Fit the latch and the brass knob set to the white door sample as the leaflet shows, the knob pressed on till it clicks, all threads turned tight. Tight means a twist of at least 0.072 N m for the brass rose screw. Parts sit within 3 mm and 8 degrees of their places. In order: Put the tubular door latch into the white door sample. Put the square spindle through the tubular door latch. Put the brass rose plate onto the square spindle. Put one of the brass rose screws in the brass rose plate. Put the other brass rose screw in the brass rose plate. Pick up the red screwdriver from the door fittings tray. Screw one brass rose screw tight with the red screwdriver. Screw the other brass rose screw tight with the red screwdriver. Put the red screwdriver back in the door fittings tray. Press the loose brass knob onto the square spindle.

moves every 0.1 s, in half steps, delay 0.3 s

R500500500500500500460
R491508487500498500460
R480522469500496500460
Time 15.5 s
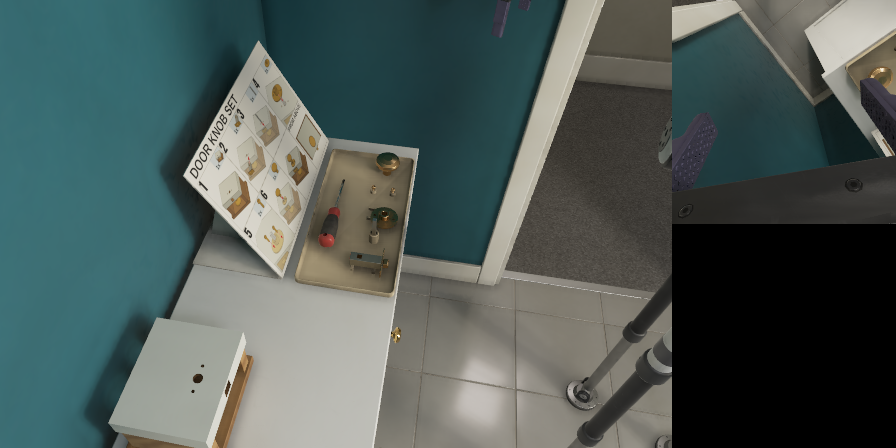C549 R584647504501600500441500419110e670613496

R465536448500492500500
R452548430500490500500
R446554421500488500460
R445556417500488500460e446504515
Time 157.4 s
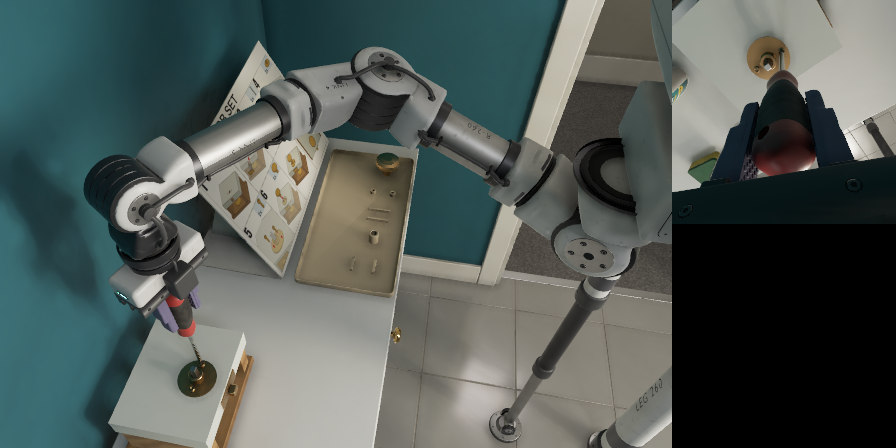C549 R447665351503600497571500571033e514616411

R498504500500614498500
R498504502500608498500
R498504500500570500500
R498504500502528500500
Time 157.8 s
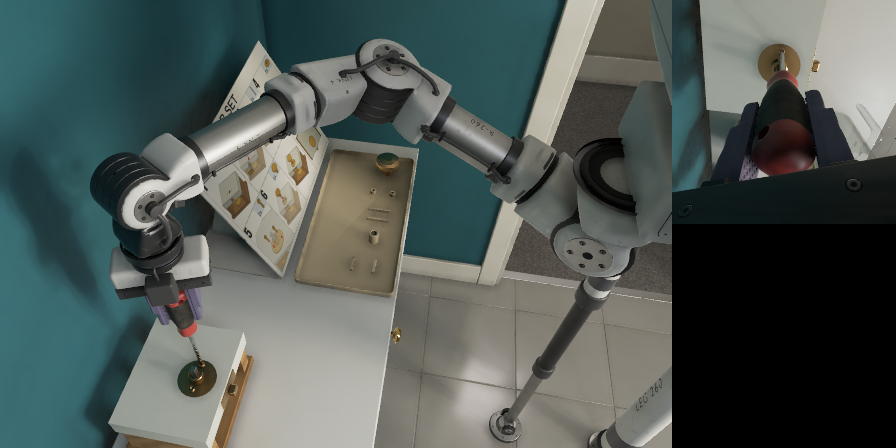C549 R447665351501600496600499508033e514616412

hold
hold
R500494502500494500500
R500488502500482502500
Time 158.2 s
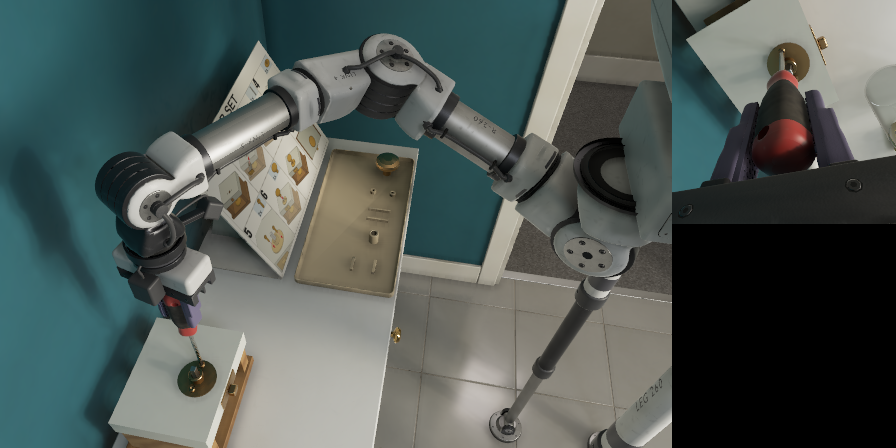C549 R447665351499600496591499458033e515614413

R500488500502446502500e493512497
R502494500502410502500
R502500500502390500500
R500500500500386500500
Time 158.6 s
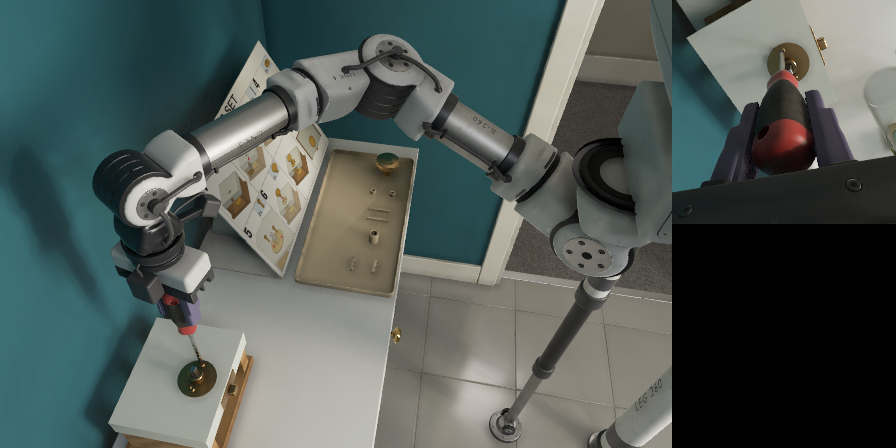C549 R447665351499600496593499462033e515614413

R500500500500386500500
R500500502500388502500
R500500502502388502500
R500500500500386502500
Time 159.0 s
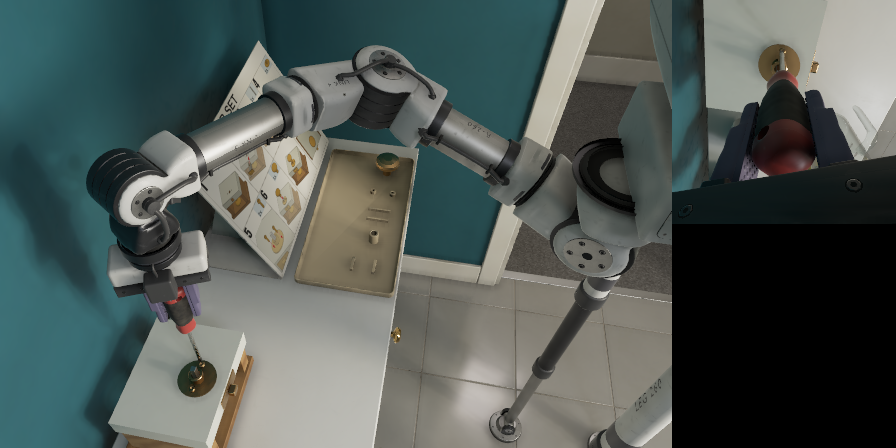C549 R447664351502600497595499531033e513618412

R500500500500386502500
R500500502500386502500
R500500502502386502500
R500502500502386502500
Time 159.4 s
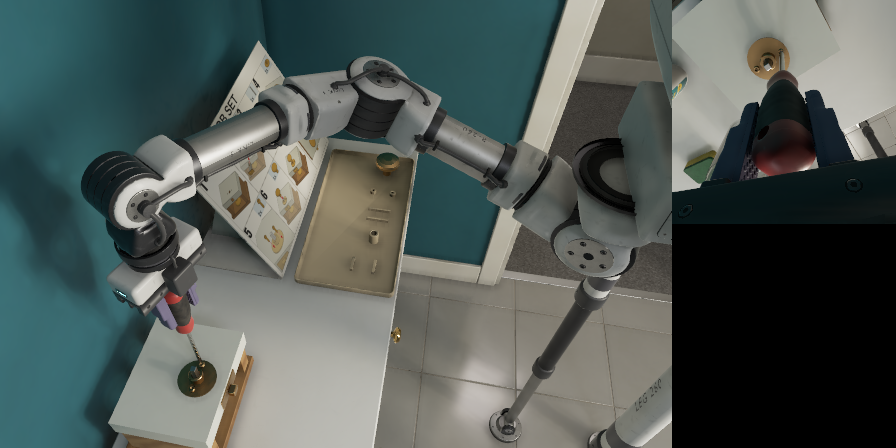C549 R447664351504600499535500594033e511622411

R500500500502386500500
R500500500500388500500
R500500500500388502500e501500504
R498502500500394502500e505492505
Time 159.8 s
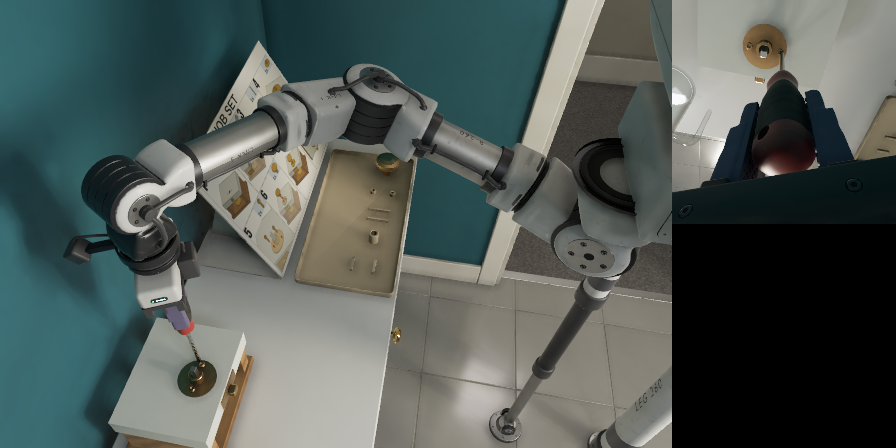C549 R447664351502600502466499594033e510624411

R498506502502430500500
R500512500500480500500
R500510500500540500500
R500504500500586500500
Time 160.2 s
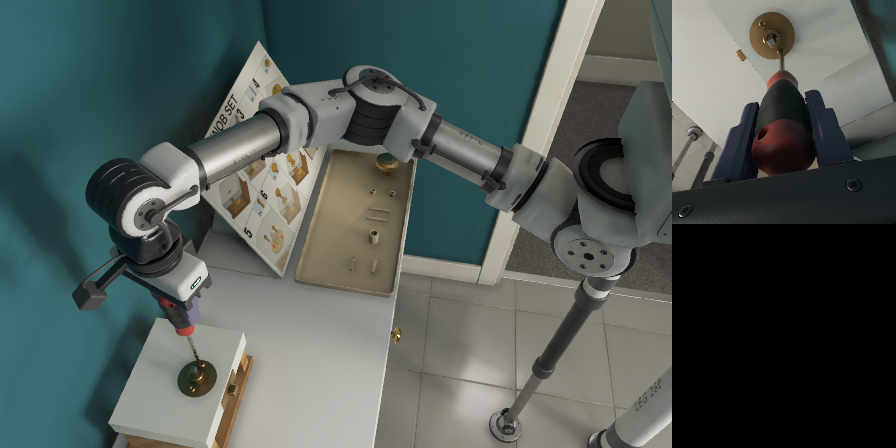C549 R447664351500600503409498542033e510624411

R500504500500610500500
R500504500500616500500
R500504500500618500500
R498504500500618500500
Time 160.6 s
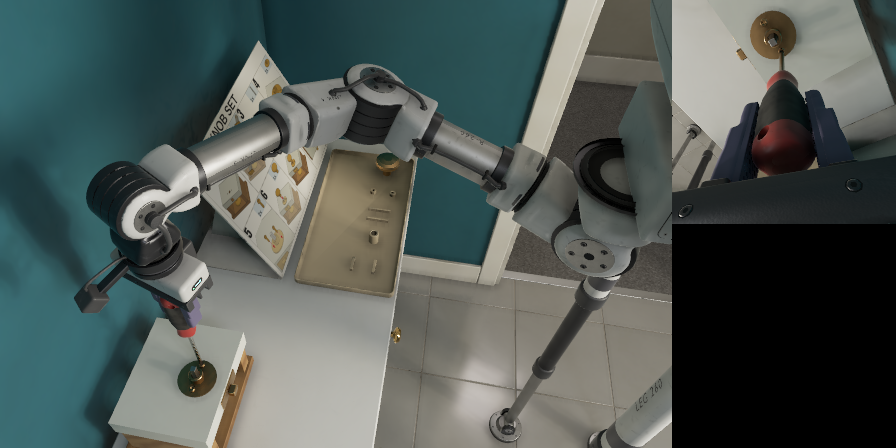C549 R447666351502600503424500565033e511623411

R498504500500616500500
R498504500500616500500e503496504
R498504500500616500500
R498504500500618500500
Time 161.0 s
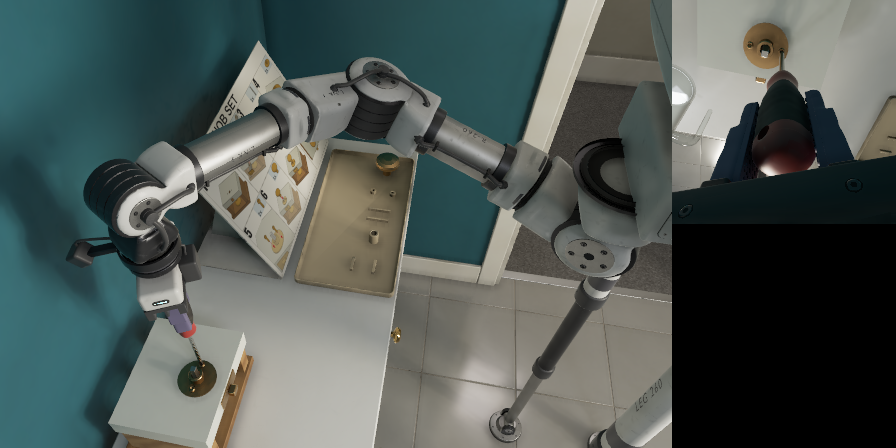C549 R447666351503600501485500599033e511621411

R498504500500618500500
R498504500500616500500
R498504500500616498500
R498504498500616498500
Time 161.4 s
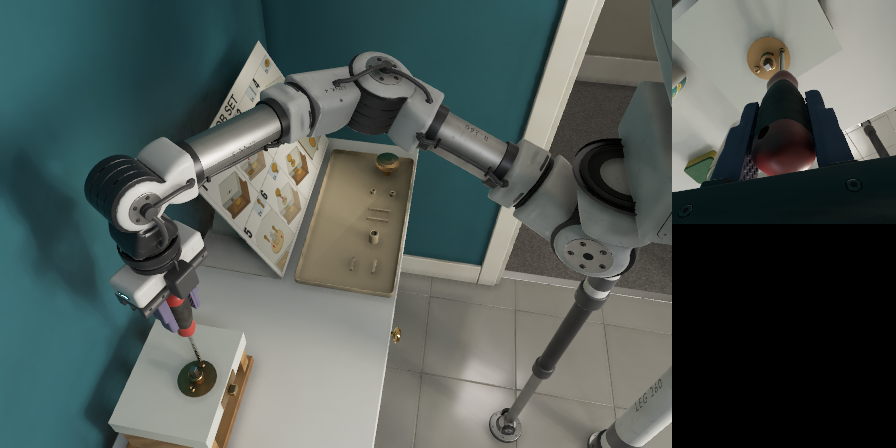C549 R447666351503600497562500579033e513619412

R498504498502616498500
R498504500502608500500
R498504500500570500500
R498504500500528500500
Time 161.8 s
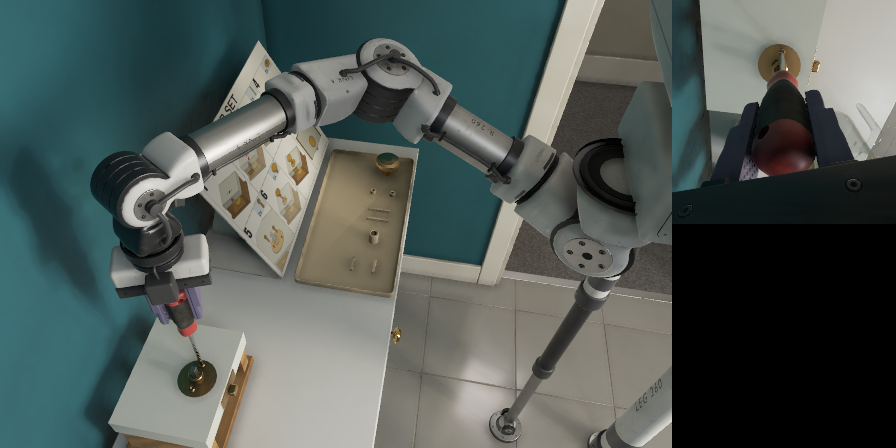C549 R447666351501600495600499498033e515613412

hold
R500504500
R500502500e497508505
R500494500500494500500e497512505
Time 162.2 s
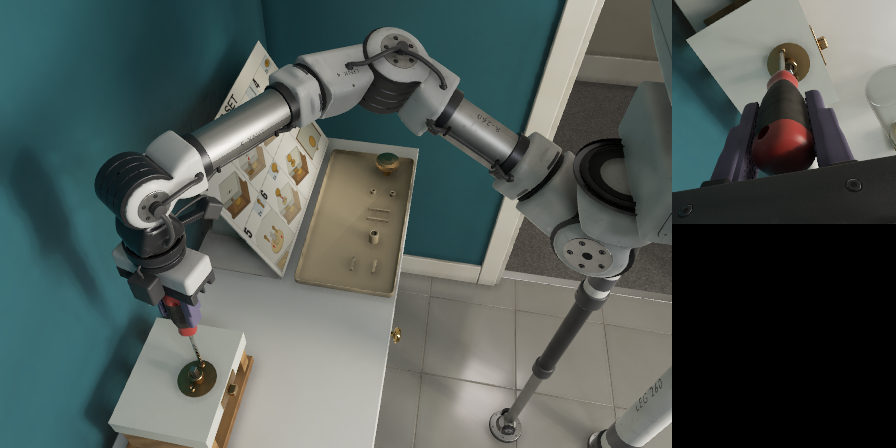C549 R447666351499600496591499458033e516611411

R500488500500482500500e493518503
R500488502500446502500e489528504
R502492502502410502500e486530503
R500500502502392502500
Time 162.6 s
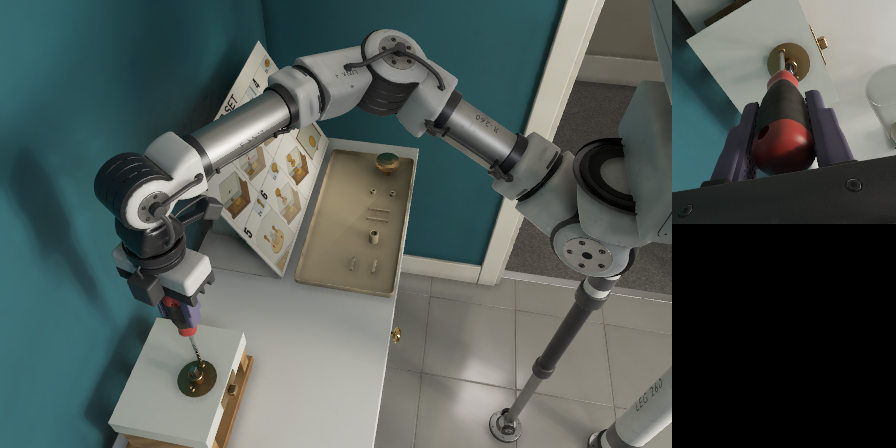C549 R447665351499600496591499459033e516612412

R500500500502388500500
R500500500500388500500
R502500500500386502500
R500500500500388502500e497506494
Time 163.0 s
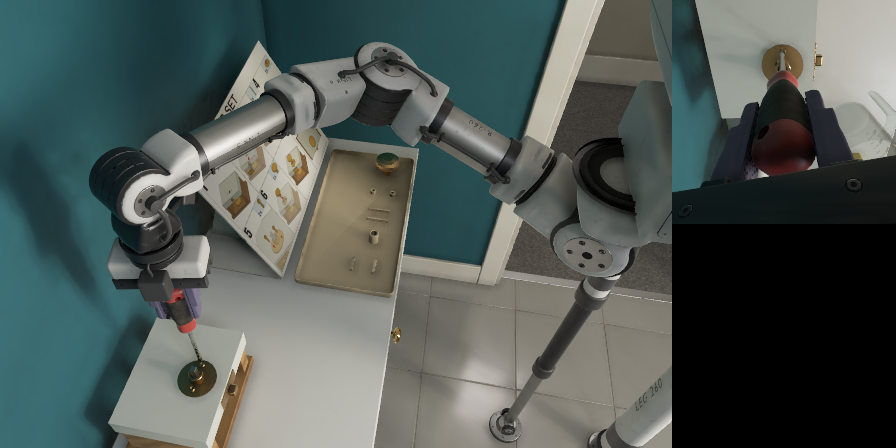C549 R447664351501600496599499511033e514617413

R500500500502388502500
R500500502502388502500
R500500502500386502500
R500500500500386500500
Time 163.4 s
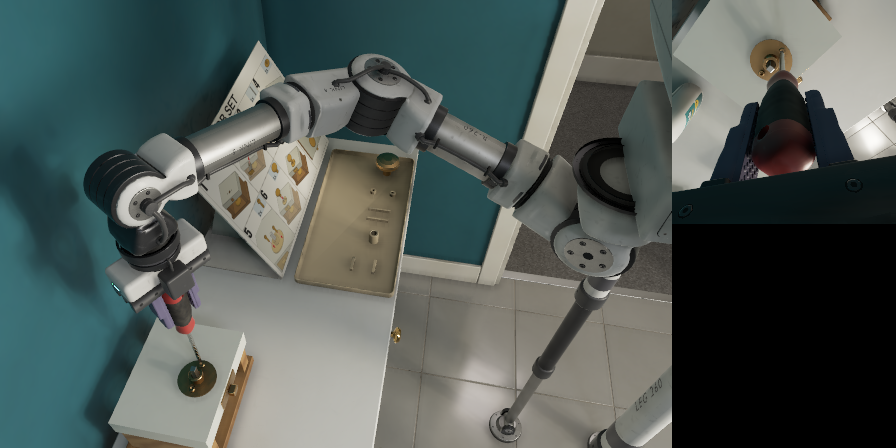C549 R447664351503600498562500579033e512620412

R500500500502388500500
R500500500502388502500
R500500502500388502500
R498500502500388502500
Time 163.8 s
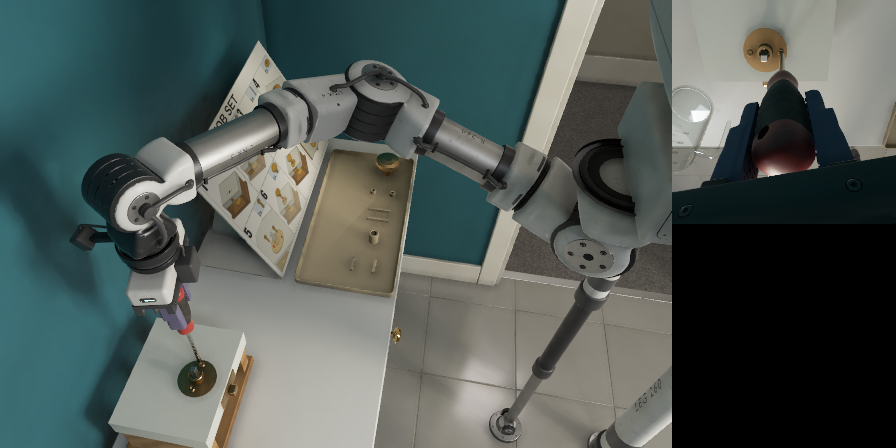C549 R447664351503600501487500599033e511622411

R498500500500388500500
R500500500502386500500
R500500500502386502500
R500500500500388502500e504500509
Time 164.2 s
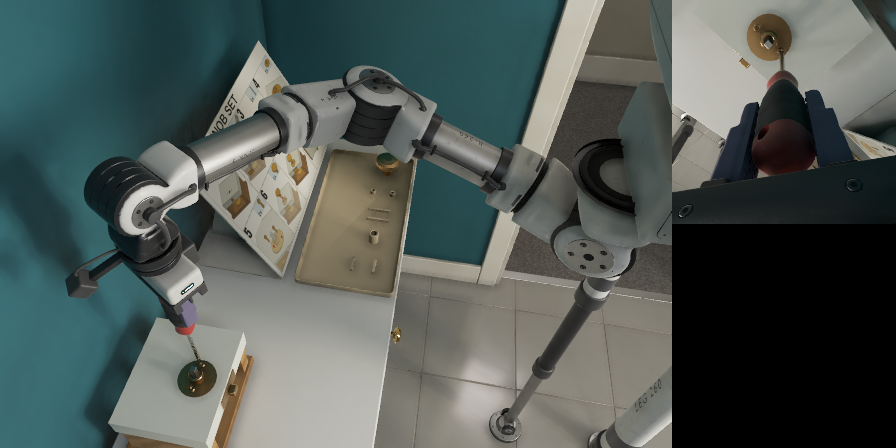C549 R447664352501600503420499560033e510625411

R498500498500388500500
R498500498502388500500
R500500498502386502500
R500500500500386502500e503498507
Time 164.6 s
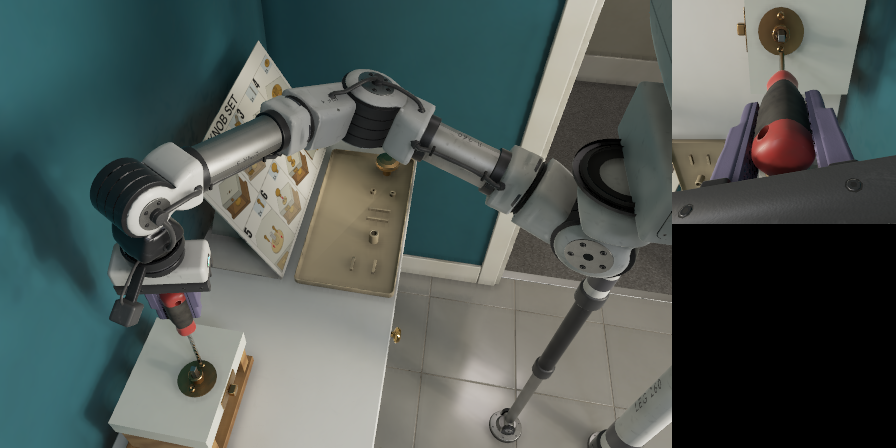C549 R447664352498600503403498475033e510626412

R500500500500394500500e508490509
R500506500500432500500
R500512500500480500500
R500510500500534500500
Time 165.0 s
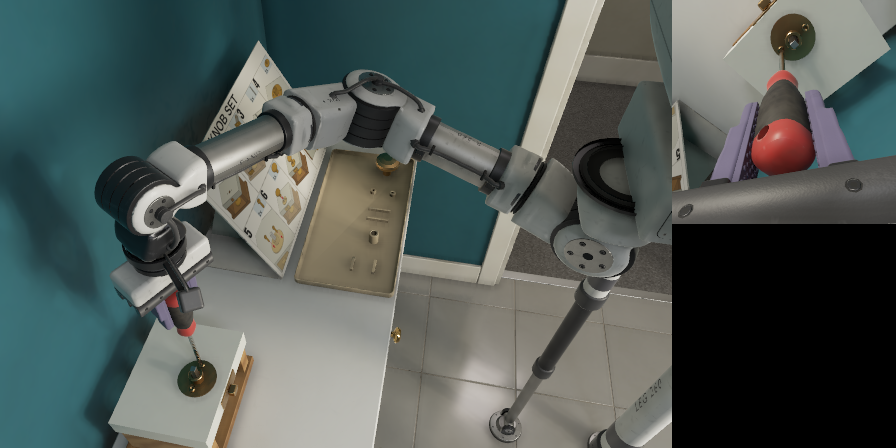C549 R447664351496600500451498413033e511626414

R500504500500572500500
R500504500500592500500
R500504500500596498500
R500504500500596500500
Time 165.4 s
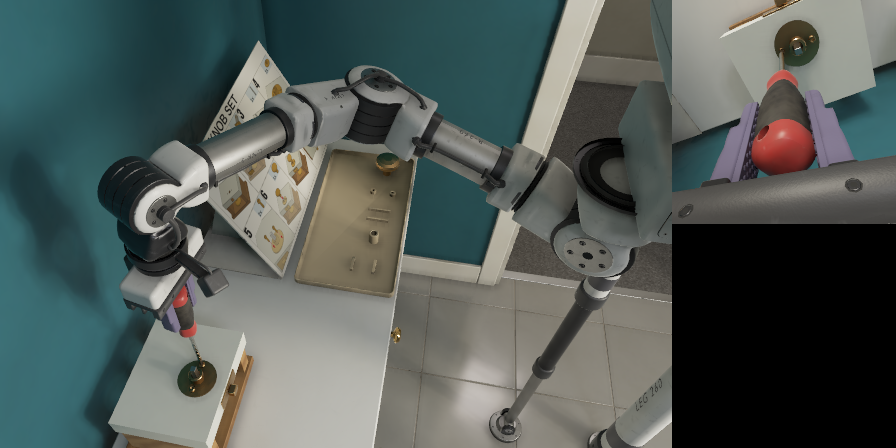C549 R447666351496600500454498411033e511625414

R500504500500596500500
R500504502498596500500
R498504502498598500500
R498504500498598500500
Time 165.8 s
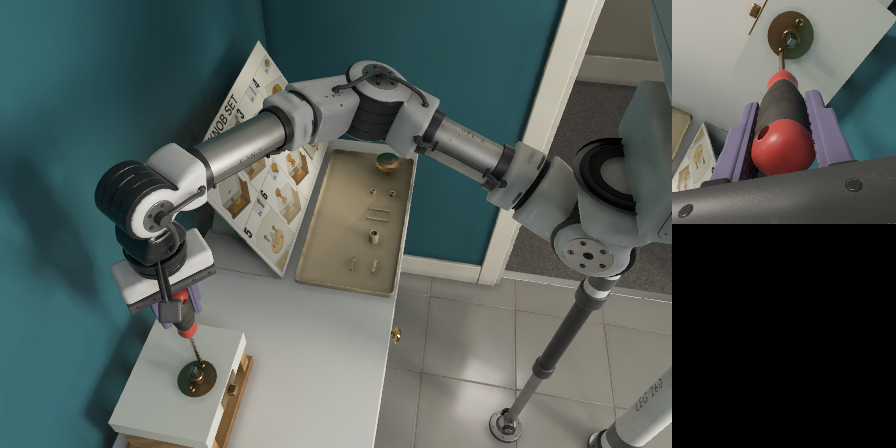C549 R447666351497600503413499451033e511623413

R498504500500594500500
R498504500500562500500
R498504500
R498504500498508502500
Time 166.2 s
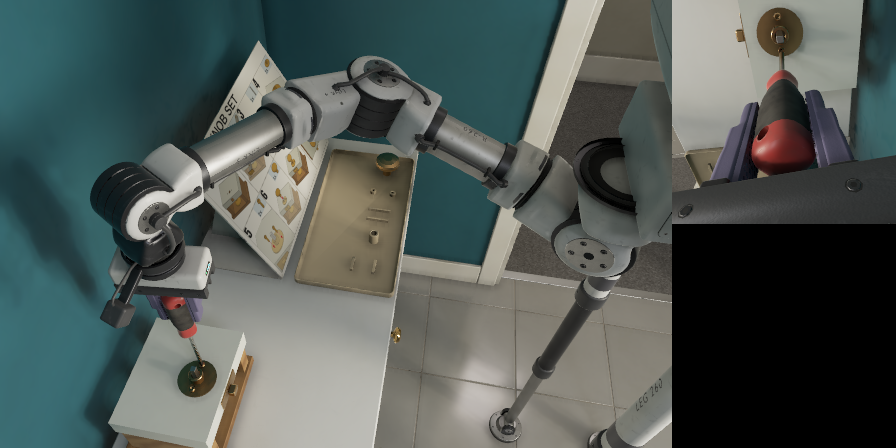C549 R447666351500600504401499516033e512621411

hold
hold
R498492498500494502500
R498478498500482502500
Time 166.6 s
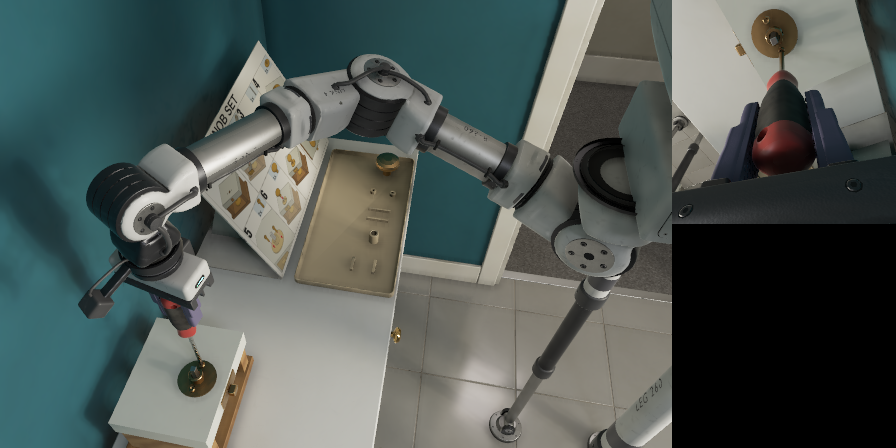C549 R447666351501600504409499540033e512620411

R496450491500472502500
R496434480500464502500
R491456455500462500500
R488496439500468500500
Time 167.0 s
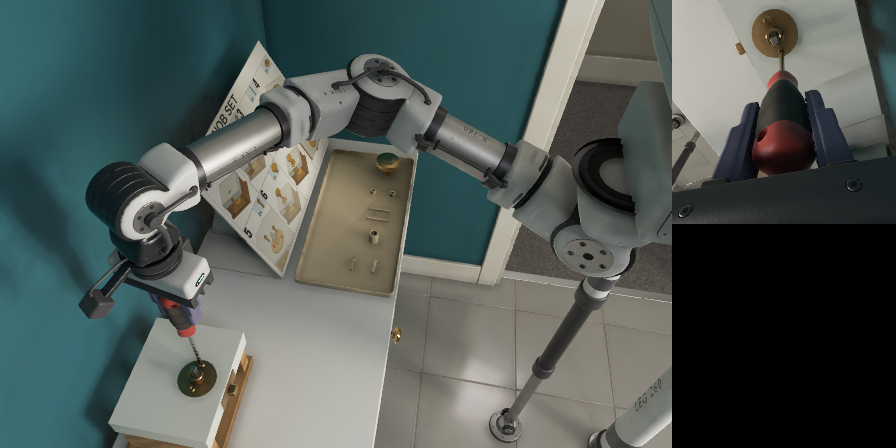C549 R447664351500600504407499536033e512619411

R491528453500480500500
R496538480
R500526500
R500510502
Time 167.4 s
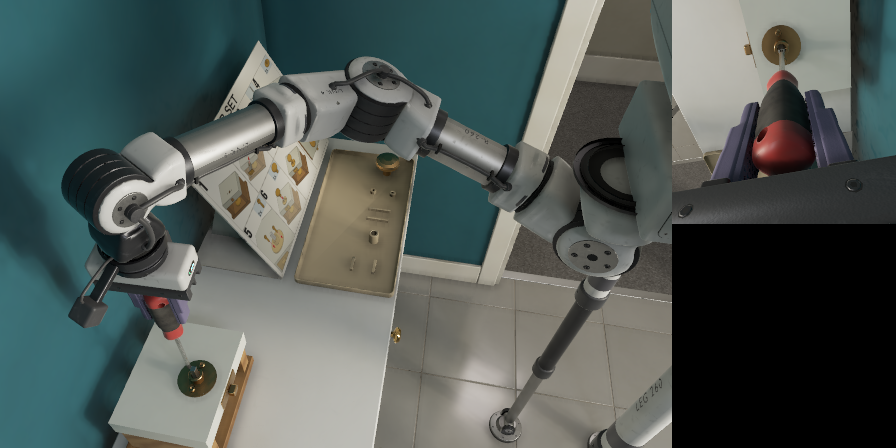C549 R445657342499600503401499510033e509618401

hold
hold
R500502500
R502506498502500498500
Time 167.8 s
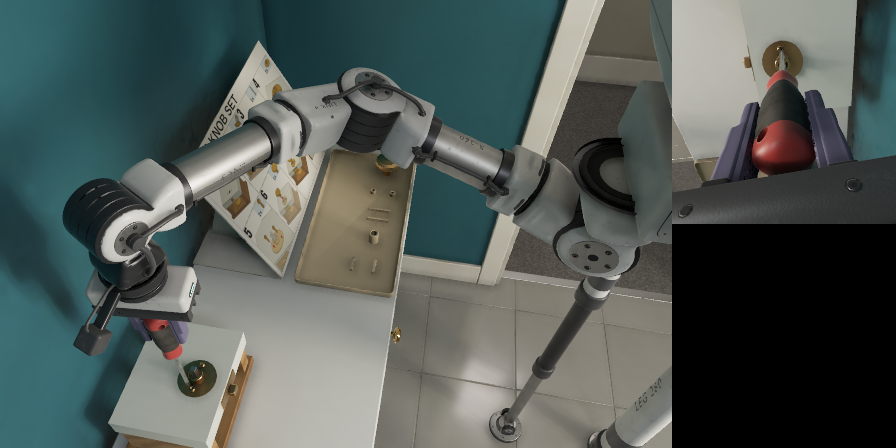C549 R445661341499600503400499509033e508619402

R502508498
R500510498
R500510500
R500510500
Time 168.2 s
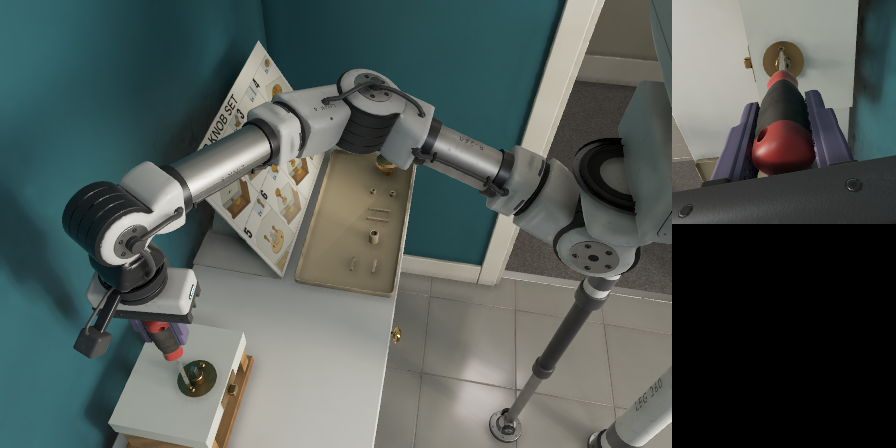C549 R445662341500600504400499509033e508620402

R500510500
R500508500500506500500
R500506500498538500500
R500504500498574500500
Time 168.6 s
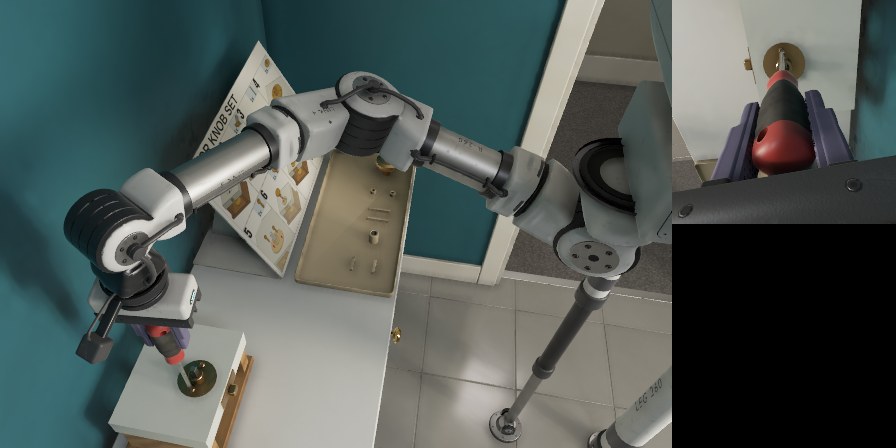C549 R445665341500600504400499509033e508621402

R500504498498594500500
R500506498500600500500
R500506498500600500500
R500504498500600500500
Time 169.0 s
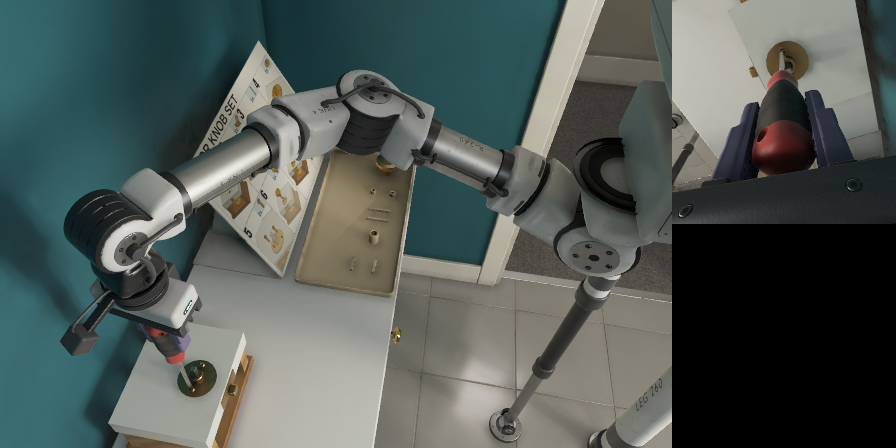C549 R445665341501600504413499549033e508619401

R500504500498604502500
R498504500498610502500
R498504500498614500500
R498504500500614500500
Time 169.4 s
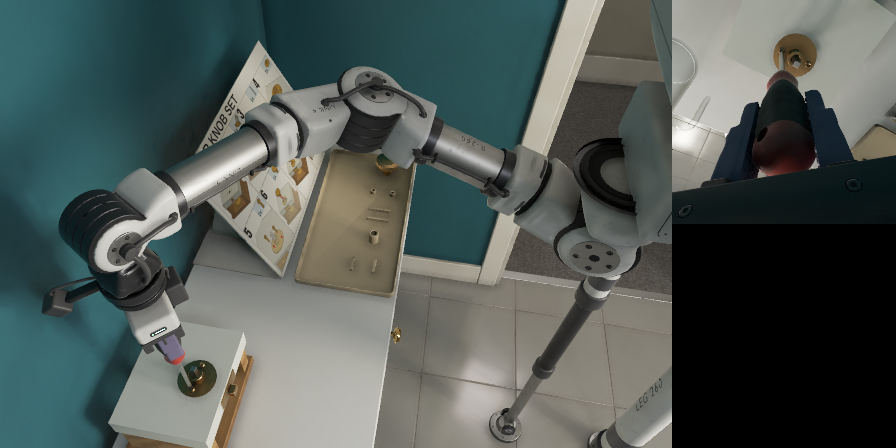C549 R445665341504600503457499590033e508618401

R498504500500614500500
R498504500500614500500e502502508
R498504500500614500500
R498504500500614500500e502506512
